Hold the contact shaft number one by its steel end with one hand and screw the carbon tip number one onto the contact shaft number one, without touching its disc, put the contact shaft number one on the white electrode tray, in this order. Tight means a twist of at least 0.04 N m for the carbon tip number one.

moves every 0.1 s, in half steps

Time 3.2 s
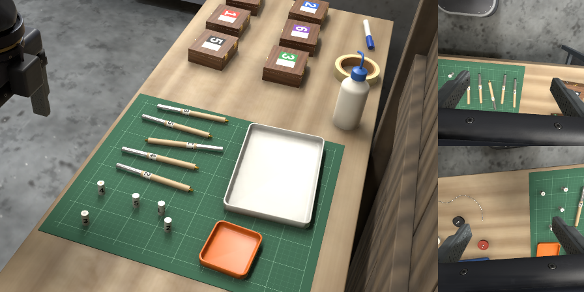C542 R445619377500600500531500595110e368567362 L443609481500600500531500595110e368569492

R498498500500500500460 L498498500500500500460
R511510508500500500460 L516512489500498502460
R529530521500500500460 L545536473501496504460
R543546532 L567554463503494507500
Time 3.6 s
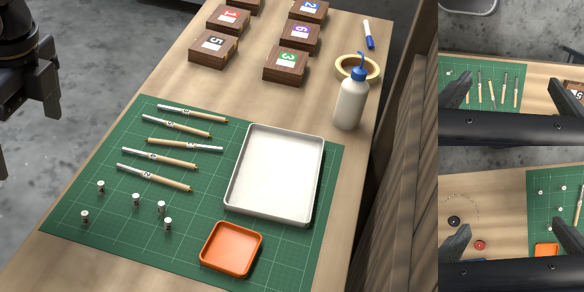C542 R449623380499600500531500595110e372569364 L449614478497600500529500596096e373568490

R549548535 L574558462501494506460
R545544534 L571554464501494504460
R543544534 L569554463501494504463
R545546534 L570554459501494504500
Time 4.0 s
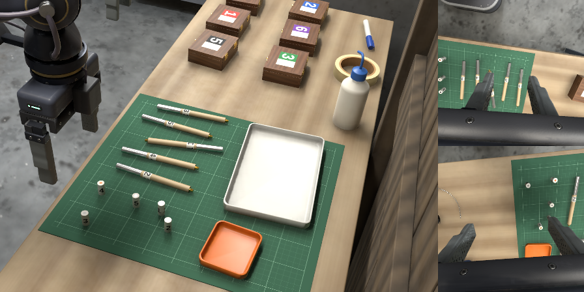C542 R460633387499600500531501595092e382574370 L465626470493600501525501597039e390568485

R547546533500500498460 L572554460501494504500
R547544533500500498460 L570554461501494506500
R545544534500500498468 L570556461501494506500
R545546534 L572556462501494504500
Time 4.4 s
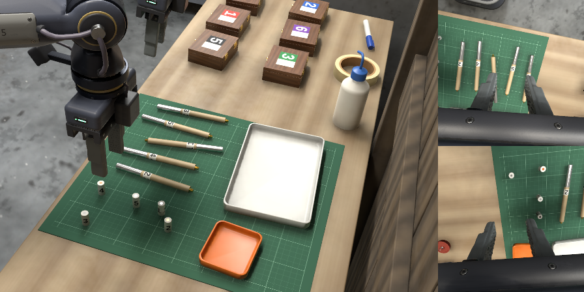C542 R470643395500600500531500595038e393582376 L481638461487599502520501598038e409573477

R545546532 L570554461501494504500
R545544532 L570554461501494504500
R545546534 L572556462503494507500
R541548531 L570554461503494507500
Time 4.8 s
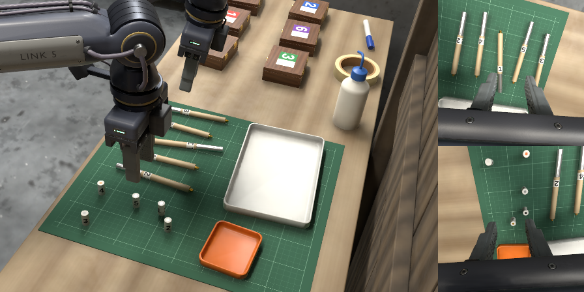C542 R480653402500600500531500595038e403593381 L497650454482598503516500599038e428584468

R540554529 L570558461503492507500
R529556519 L556562467501494504500
R516554511 L539572474500496502500
R507544505 L517566485
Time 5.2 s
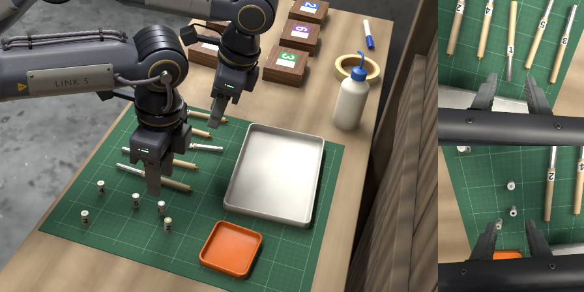C542 R486665406500600500531500595038e410604385 L508665447479598502512500599038e442601460

R502536502 L497554493
R500524500 L490534498
R498510498 L494514501
hold
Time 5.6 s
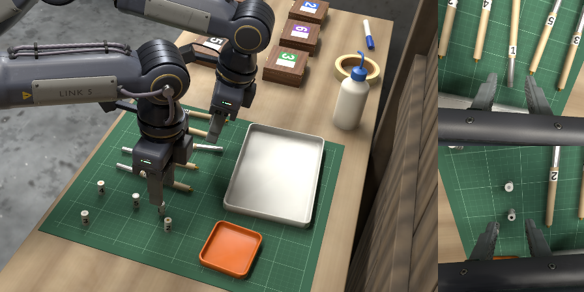C542 R487670406500600500531500595038e411606385 L507671447479598502512500599038e443602460

hold
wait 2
R496498499
R494496499 L494496497
hold
